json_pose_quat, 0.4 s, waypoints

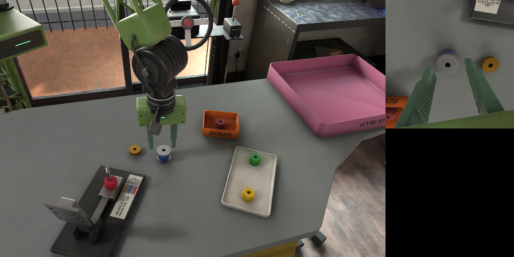R 852 145 56, 1 -1 -100, -65 -76 0, 45. Base. Camera 1238 -236 613, -45 59 -67, 76 64 5
{"arm": {"position": [0.852, 0.145, 0.056], "rotation": [0.004, 0.939, -0.345, 0.005], "gripper": 0.045}, "base": [0.000, 0.000, 0.000]}

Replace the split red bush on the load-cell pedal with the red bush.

{"arm": {"position": [0.852, 0.149, 0.002], "rotation": [-0.001, 0.939, -0.343, 0.002]}}
